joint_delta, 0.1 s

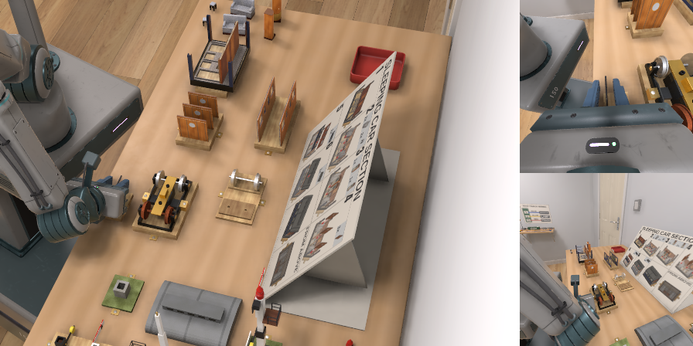R joints 58 32 28 126 22 70 28, 334 -52 18, -26 78 -57, 95 32 0, 24. Torso joints 385. Camera 1103 -671 1190, -36 52 -77, 83 55 -1

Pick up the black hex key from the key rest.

R500500500500500500500476
